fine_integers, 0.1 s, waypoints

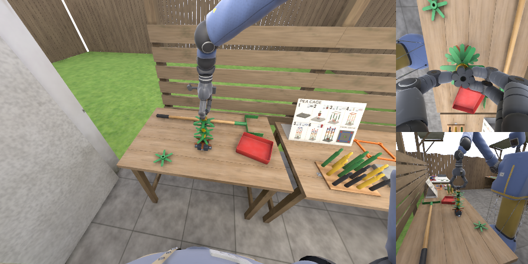R 720 -23 276, -1 -1 -100, 98 -20 -1, 32, tips 0 -29 159, 15 27 160, -15 24 159. Base. Head 1 43. Camera 140 -2 689, 73 2 -69, 2 -100 0
72040,-2271,27585,-24376,-19812,139,3169,0,-2854,15938,1517,2733,15991,-1517,2398,15927,0,0,0,218,7503

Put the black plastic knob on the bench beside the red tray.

71699,-2603,30302,-25509,-18278,149,1708,0,-1952,15535,1517,1733,15591,-1517,1898,15727,30,12,-3,198,7511
